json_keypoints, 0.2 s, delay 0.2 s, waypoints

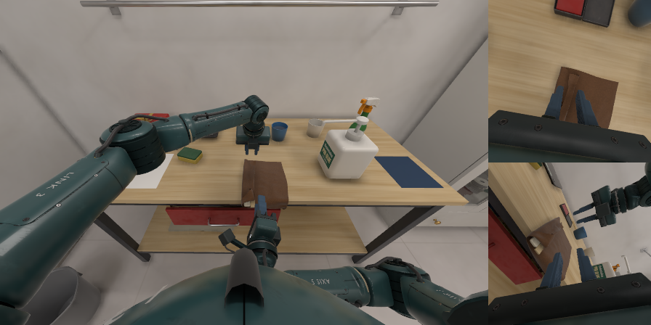R 383 -46 832, 98 -6 -16, 15 -20 97, 27. L 613 -29 845, 31 1 -95, -1 -100 -1, 24. Base. Head 0 42. Camera 113 0 1238, 74 0 -67, 0 -100 0
{"right": {"points": [265.3, -38.4, 851.4, 380.0, -40.9, 809.2, 386.9, -50.4, 854.4]}, "left": {"points": [576.1, -29.7, 959.3, 612.8, -50.8, 844.9, 613.5, -7.0, 845.4]}, "base": [0.0, 0.0, 0.000], "head": [0.000, 0.734]}

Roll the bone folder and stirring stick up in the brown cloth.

{"right": {"points": [263.9, -22.6, 830.1, 383.6, -23.9, 805.0, 384.2, -24.7, 851.7]}, "left": {"points": [575.4, -30.1, 959.7, 612.9, -51.3, 845.6, 613.5, -7.5, 846.1]}, "base": [0.0, -0.1, 0.000], "head": [-0.003, 0.734]}
